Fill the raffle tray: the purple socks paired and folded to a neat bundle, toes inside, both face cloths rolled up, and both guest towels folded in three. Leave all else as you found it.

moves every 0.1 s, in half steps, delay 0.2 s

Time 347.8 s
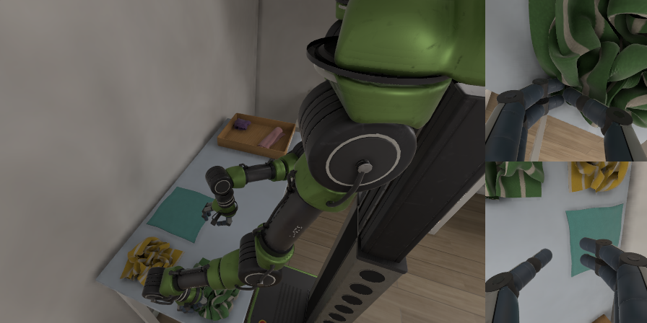C541 R469691383458589516417454533034t500474646i512525647m488525646e559636411 L453735321502600501600498506000t500505642i512490645m488491645e507634315

Lt500491496i500508497m500507497
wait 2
L502496500498502502500
L502492500499506506500
L500486500499510510500
L498476498500514514500
L494468499500516516500
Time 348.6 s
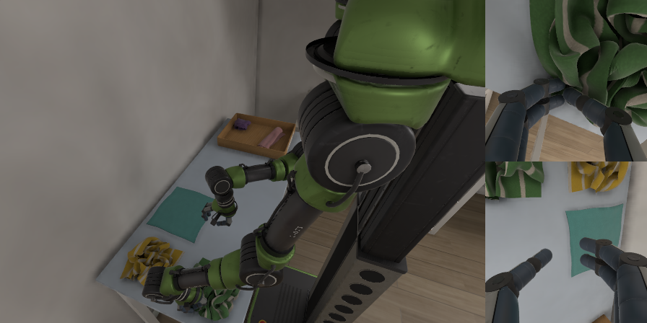C541 R469691383458589516417455533034t500474646i512525647m488525646e559636411 L453734321500600500600500504000t500505642i512490645m488491645e510635315

L490466501500520516500i500506498m500506498
L484464502500524516500t500495498
L478464502500526516500t500507505i500497503m500497503
L482474502501520510500t500505505i500499503m500499503
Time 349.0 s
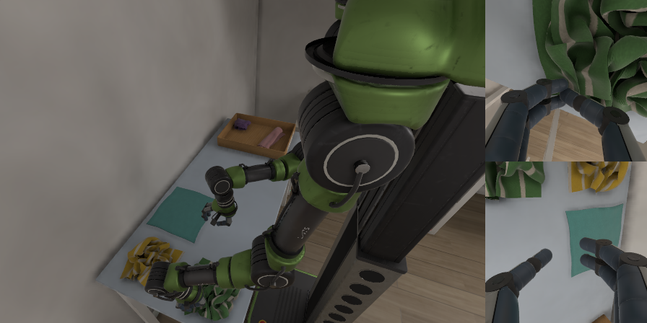C541 R469691383458589516417454533034t500474646i512525647m488525646e559636411 L451729321492600501599508494000t500501640i512494644m488494644e517636315

L490486501501510506500t500503504i500501502m500501502
Li500504500m500504500
Lt500495498i500504498m500504498
Lt500490495i500508497m500507497
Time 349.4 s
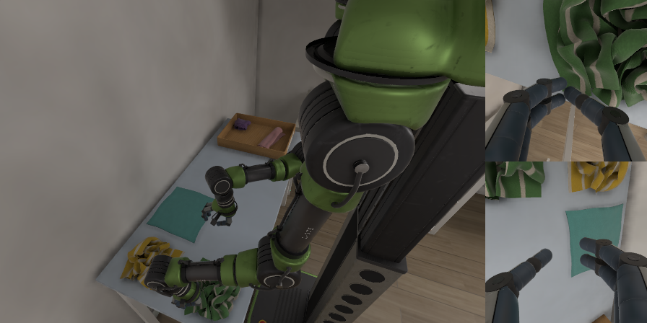C541 R469691383458589516417455533034t500474646i512525647m488525646e559636411 L448725321486599502598514484000t500506645i512493647m488493647e519636315

L504498502500500498500t500494497i500503498m500503498
L508498501500502496500t500507500i500493500m500493500
L512498501499502494500t500517501i500485501m500484501
L514498500499504492500t500518501i500484501m500484501
L514498502497504490500t500514501i500487501m500488501
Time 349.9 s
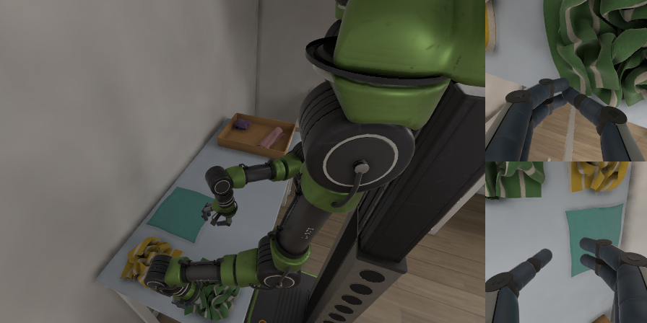C541 R469691383458589516417454533034t500474646i512525647m488525646e559636411 L449725321487599502598513483000t500507644i512493646m488492645e519636315

L512498503497504490500
L510498501497504490500m500497500
L506500501499504490500
L504500502499502492500
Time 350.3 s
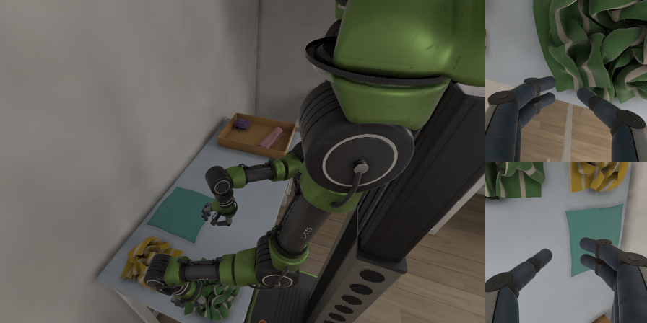C541 R469691383458589516417454533034t500474646i512525647m488525646e559636411 L451725321493600501598507481028t500523646i512478647m488478647e517636315

L502502502499502494500
hold
L500500500500500498500
hold
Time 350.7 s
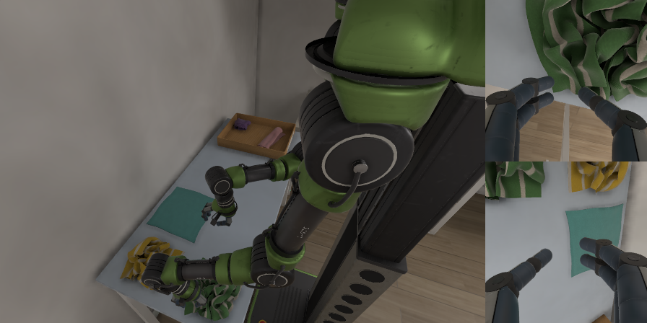C541 R469691383458589516417455533034t500474646i512525647m488525646e559636411 L451726321497600501598503480029t500524646i512477647m488477647e514636316

hold
hold
L502502502
L502506502500500498500
L502514502
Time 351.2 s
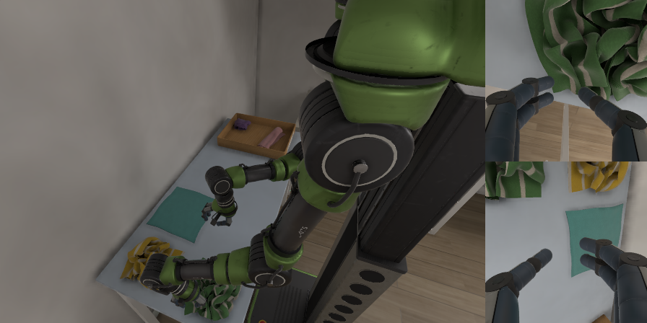C541 R469691383458589516417454533034t500474646i512525647m488525646e559636411 L451726321498600501598502480029t500524646i512477647m488477647e514636316

L500518500498500496500
L500520500498500496500
L500520500497500494500
L502522500499500494500
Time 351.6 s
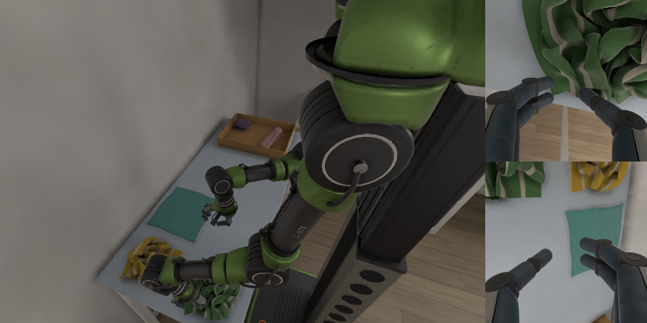C541 R469691383458589516417454533034t500474646i512525647m488525646e559636411 L451728321500600500598500480029t500524646i512477647m488477647e511635316

L500522500
L502518500500500496500
L500514500
hold
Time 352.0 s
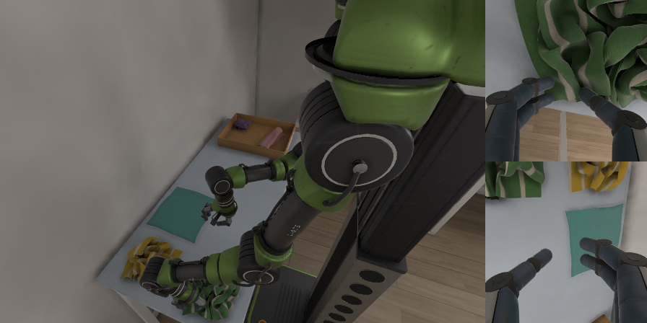C541 R469691383458589516417454533034t500474646i512525647m488525646e559636411 L451732321503600499598497480029t500524646i512477647m488477647e506634317

hold
hold
L502500502500500500500
hold
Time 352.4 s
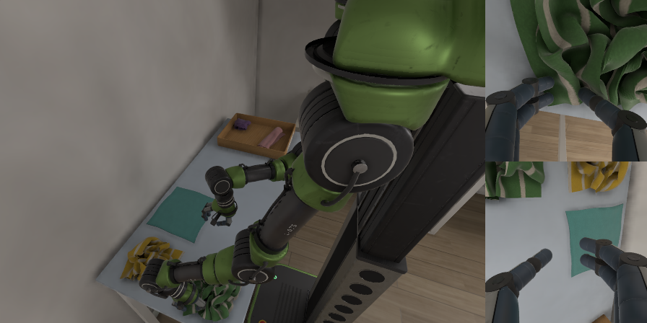C541 R469691383458589516417454533034t500474646i512525647m488525646e559636411 L451734321504600499598496480029t500524646i512477647m488477647e504633317

hold
Lt500501500
hold
L502502500
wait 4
Lt500496500i500505500m500505500
L504504500
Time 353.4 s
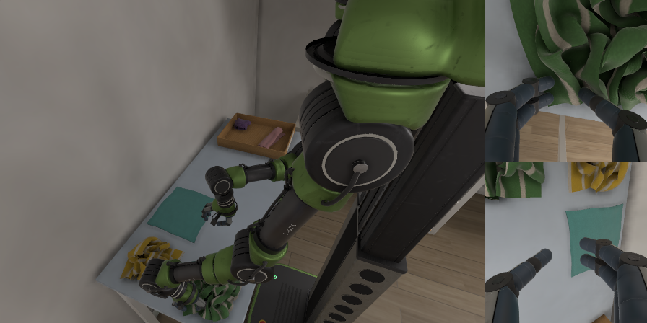C541 R469691383458589516417454533034t500474646i512525647m488525646e559636411 L451734321504600499598496480029t500524645i512477647m488477647e504633317

Lt500496500i500505500m500505500
L502502502t500496500i500505500m500505500
Lt500496500i500505500m500505500
L502502502t500496500i500505500m500505500
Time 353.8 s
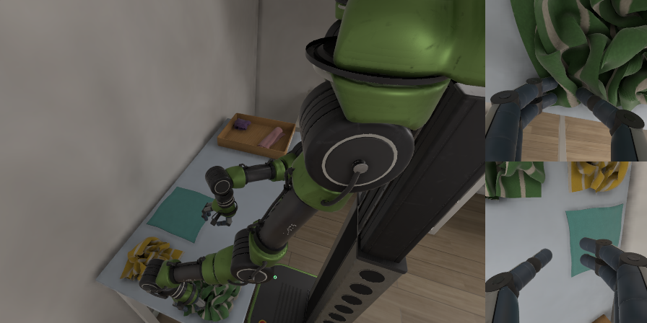C541 R469691383458589516417454533034t500474646i512525647m488525646e559636411 L451734321504600499598496480020t500520645i512483647m488483647e504633317

Lt500496500i500505500m500505500
L502504500t500496500i500505500m500505500
Lt500496500i500505500m500505500
Lt500496500i500505500m500505500
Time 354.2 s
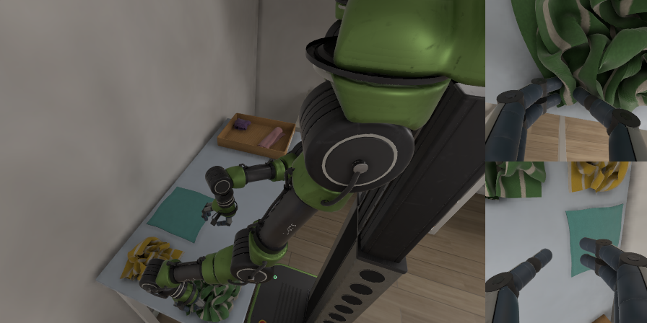C541 R469691383458589516417454533034t500474646i512525647m488525646e559636411 L451734321504600499598496480010t500516645i512488647m488488647e504633317

L504502500t500496500i500505500m500505500
Lt500501500i500505500m500506500
Lt500501500i500506499m500506499
L504504500i500507499m500507499
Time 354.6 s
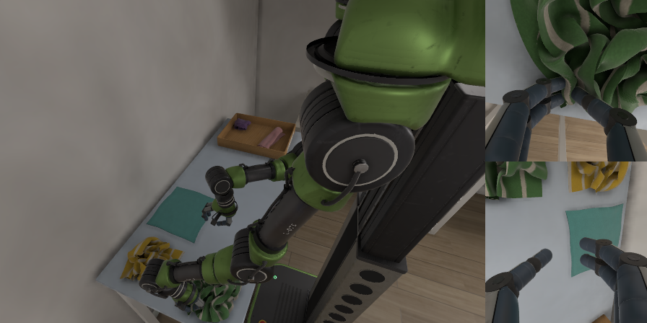C541 R469691383458589516417454533034t500474646i512525647m488525646e559636411 L451734321504600499598496480005t500514646i512492647m488493647e504633317

L504504500
Lt500497499i500503498m500504498
Lt500490496i500508496m500508496
Lt500484494i500512494m500512494
L504502500t500483493i500513494m500513494
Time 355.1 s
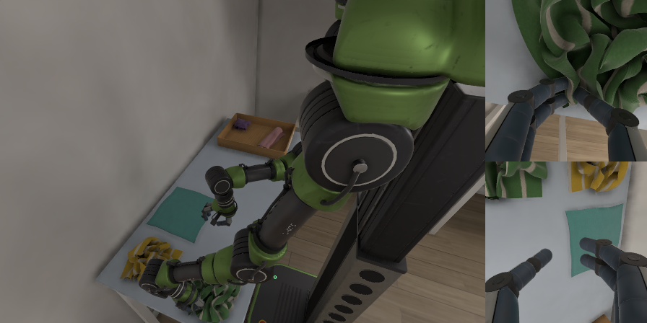C541 R469691383458589516417454533034t500474646i512525647m488525646e559636411 L450734321504600499598496480003t500516645i512495647m488496647e503633317

hold
hold
L504504500
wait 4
L504502500
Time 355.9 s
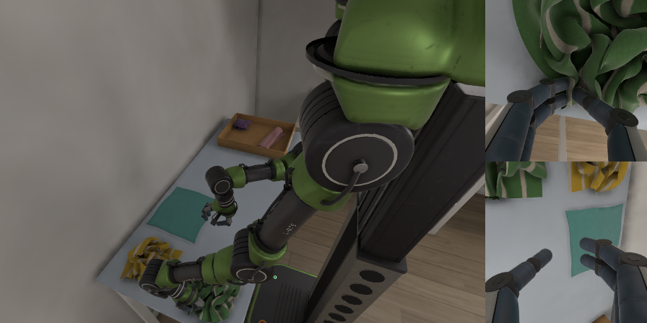C541 R469691383458589516417454533034t500474646i512525647m488525646e559636411 L450734321504600499598496480001t500514645i512496646m488497647e503633317

hold
hold
L504504500
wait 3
R500502496500500498500 L506502499501500506500
R497506492497500494500 L506502499504500514500
R492510485497500490500 L508498499505502524500
R490514479494500487500 L508496497506502532500
R487516473494500487500 L508496497508504537500
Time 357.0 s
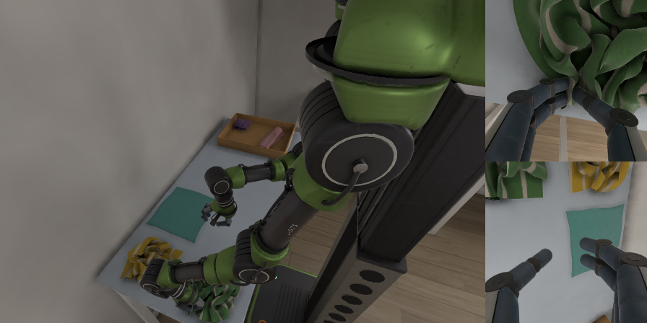C541 R469691382459590516416456533034t500474646i512525647m488525646e557636410 L451734321500600500598500480001t500514645i512496646m488497647e509634316

R487518471494500485500 L508494497509504539500
R486518469494500485500 L506494497509504541500
R486520467494500485500 L506494497509504541500
R486522465494500485500 L506494497509504541500
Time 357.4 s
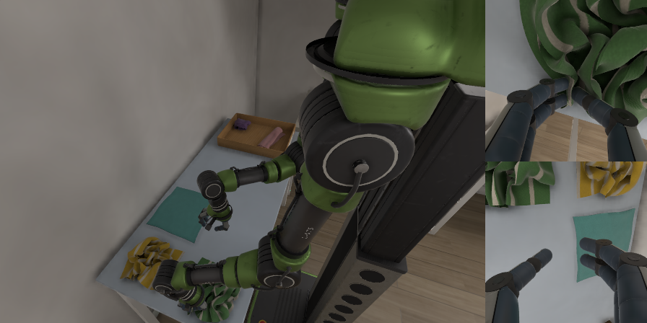C541 R466695377467594513413465534034t500474646i512525647m488525646e549634407 L451733321479598505595521478001t500514645i512495647m488497647e525637314

R484522464494500485500 L506492497509504541500
R484522462494500487500 L508492497511506541500
R483524460494500487500 L507494495511506539500m500513493
R483526456492500487500 L507494495511506539500
